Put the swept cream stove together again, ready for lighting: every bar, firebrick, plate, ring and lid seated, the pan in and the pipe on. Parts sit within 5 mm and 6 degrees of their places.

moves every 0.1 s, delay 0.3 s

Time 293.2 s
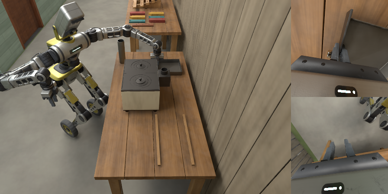C543 R359719473499600500500500600031e291686483 L520764637500600500600500502007e456693667

L499489499e499492503
L498477498e498487504
L497460495
L494447494499500498500
L491440493
L490438492
L489438491
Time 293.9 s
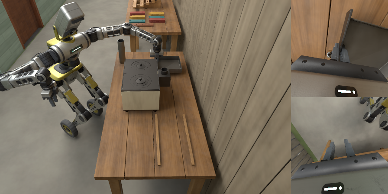C543 R359719473499600500500500600031e291686483 L518749635498600501600502502007e455686669

L489438490
L485440488
L480445485e496479499
L470456477e494482502
L461469471e495488504
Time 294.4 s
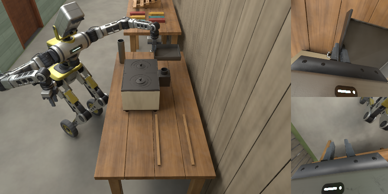C543 R359719473499600500500500600031e291686483 L511717630499600500600501502007e454676671

L455482467500502499500e496493504
L452490465e497495502
L451494464e499495498
L451494463e500493494
L451495463e501491490
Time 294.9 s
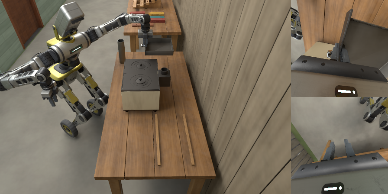C543 R359719473499600500500500600031e291686483 L490702615499600501600501501007e452669671

L451495464499501499500e502489485
L451494464e502487480
L450494463e502486475
L450495463e501484471
L451495463499501499500e499482467
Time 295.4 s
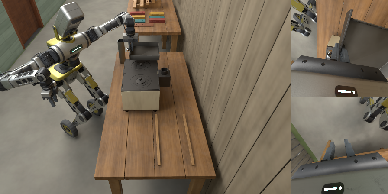C543 R359719473499600500500500600031e291686483 L463700595499600501600501500007e453664663

L451494463e496481464
L451494463e493480461
L451494463499501499500
L451494464
L451494464
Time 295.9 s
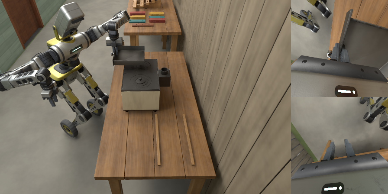C543 R359719473499600500500500600031e291686483 L433697573499600501600501499007e452654644

L451496464
L452504465499501498500
L456515468e478493459
L470533477e487503469
L485549487e499513479
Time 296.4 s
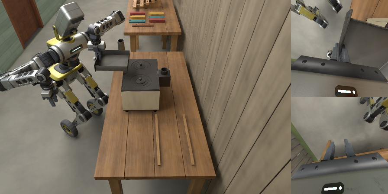C543 R359719473499600500500500600031e291686483 L409697556499600501600501498007e443647619

L495558495e505519485
L500560499499500499500e507521487
L501560501e506522487
L501559501e503522485
L501555500e500522484
